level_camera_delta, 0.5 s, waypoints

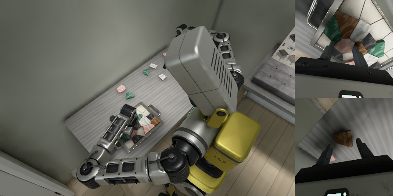R 222 918 1031, 0 100 0, 34 0 -94, 68. L -83 923 425, 0 100 -1, 33 1 94, 52. Base. Camera 1766, 0 82 58, 100 0 0

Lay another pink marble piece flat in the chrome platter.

L500505500500500500490
